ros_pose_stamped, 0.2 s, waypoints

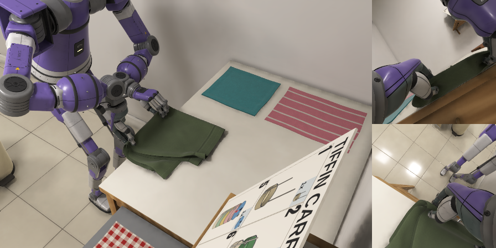R 451 -178 850, 71 1 -70, -70 0 -71, 3, tips 19 40 123, 22 59 125, 4 58 124, -13 55 122. L 450 -8 852, 71 0 -71, -71 0 -71, 2, tips 17 -43 122, 20 -61 126, 4 -60 125, -12 -56 122. Base. Camera 1122 -772 1744, -43 59 -68, 82 57 -3
right_pose: {position: {x: 0.4512, y: -0.1775, z: 0.8503}, orientation: {x: -0.652, y: 0.653, z: -0.270, w: 0.274}}
right_gripper: {position: 0.0032}
right_thumb: {thumb_x: 0.0186, thumb_y: 0.0402, thumb_z: 0.1233}
right_index: {index_x: 0.0219, index_y: 0.0592, index_z: 0.1254}
right_middle: {middle_x: 0.0044, middle_y: 0.0576, middle_z: 0.1241}
right_ring: {ring_x: -0.0129, ring_y: 0.0547, ring_z: 0.1224}
left_pose: {position: {x: 0.4500, y: -0.0080, z: 0.8519}, orientation: {x: -0.653, y: 0.654, z: -0.270, w: 0.270}}
left_gripper: {position: 0.0023}
left_thumb: {thumb_x: 0.0165, thumb_y: -0.0429, thumb_z: 0.1217}
left_index: {index_x: 0.0205, index_y: -0.0608, index_z: 0.1256}
left_middle: {middle_x: 0.0044, middle_y: -0.0597, middle_z: 0.1248}
left_ring: {ring_x: -0.0123, ring_y: -0.0559, ring_z: 0.1221}
base: {forward: 0.0000, left: 0.0000, turn_left: 0.000}

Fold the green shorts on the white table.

right_pose: {position: {x: 0.4480, y: -0.1796, z: 0.8450}, orientation: {x: -0.619, y: 0.619, z: -0.340, w: 0.344}}
right_gripper: {position: 0.0000}
right_thumb: {thumb_x: 0.0188, thumb_y: 0.0664, thumb_z: 0.1099}
right_index: {index_x: 0.0199, index_y: 0.0410, index_z: 0.1175}
right_middle: {middle_x: 0.0046, middle_y: 0.0511, middle_z: 0.1213}
right_ring: {ring_x: -0.0127, ring_y: 0.0538, ring_z: 0.1221}
left_pose: {position: {x: 0.4480, y: -0.0079, z: 0.8455}, orientation: {x: -0.620, y: 0.621, z: -0.339, w: 0.340}}
left_gripper: {position: 0.0000}
left_thumb: {thumb_x: 0.0188, thumb_y: -0.0651, thumb_z: 0.1107}
left_index: {index_x: 0.0199, index_y: -0.0422, index_z: 0.1184}
left_middle: {middle_x: 0.0047, middle_y: -0.0511, middle_z: 0.1208}
left_ring: {ring_x: -0.0129, ring_y: -0.0551, ring_z: 0.1211}
base: {forward: 0.0004, left: -0.0001, turn_left: 0.000}
